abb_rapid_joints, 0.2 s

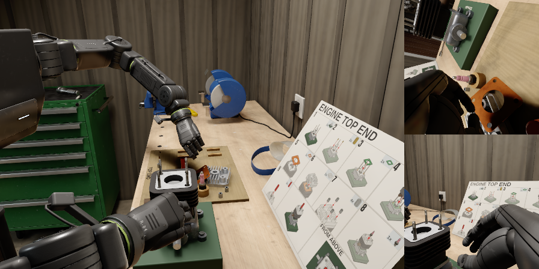R joints 35 55 -47 106 118 -36 -15, 481 -98 175, -18 76 -63, 79 49 36, 11, tips 13 27 105, 18 51 105, 3 51 105, -10 52 102, -23 53 92. L joints 92 83 -118 116 89 -28 -58, 449 318 84, 39 18 -90, -24 97 9, 0, tips 14 -31 90, 16 -47 91, 5 -36 62, -8 -34 55, -18 -33 50. Torso joints 813. Base. Camera 625 -479 462, -18 92 -35, 98 18 -4
T_ROB_R: MoveAbsJ [35.1,54.5,-46.7,105.9,118.3,-35.5,-15.2], vmax, fine, tool0;
T_ROB_R: g_MoveTo 10.8;
T_ROB_R: Set_thumb [12.7,27.4,104.5];
T_ROB_R: Set_index [17.6,50.9,105.4];
T_ROB_R: Set_middle [3.4,50.8,105.2];
T_ROB_R: Set_ring [-10.4,51.5,102.4];
T_ROB_R: Set_little [-23.2,53.1,91.6];
T_ROB_L: MoveAbsJ [91.7,82.9,-118.2,115.7,89.4,-27.5,-58.1], vmax, fine, tool0;
T_ROB_L: g_MoveTo 0.0;
T_ROB_L: Set_thumb [14.4,-30.8,90.0];
T_ROB_L: Set_index [15.5,-46.8,91.2];
T_ROB_L: Set_middle [4.9,-36.4,62.1];
T_ROB_L: Set_ring [-8.1,-34.0,55.0];
T_ROB_L: Set_little [-18.3,-32.6,49.9];
Set_torso [813.0];
Set_base [0.0,0.0,0.0];

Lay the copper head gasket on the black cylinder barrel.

T_ROB_R: Set_index [17.6,51.5,105.8];
T_ROB_R: Set_middle [3.4,50.9,105.2];
T_ROB_R: Set_ring [-10.5,51.4,102.4];
T_ROB_R: Set_little [-23.1,53.6,91.7];
T_ROB_L: MoveAbsJ [88.4,81.1,-119.5,113.5,88.8,-23.2,-59.1], vmax, fine, tool0;
T_ROB_L: g_MoveTo 14.7;
T_ROB_L: Set_thumb [13.8,-20.1,91.8];
T_ROB_L: Set_index [14.5,-58.8,91.2];
T_ROB_L: Set_middle [4.7,-36.8,62.0];
T_ROB_L: Set_ring [-8.1,-34.0,56.0];
T_ROB_L: Set_little [-18.2,-32.6,49.9];
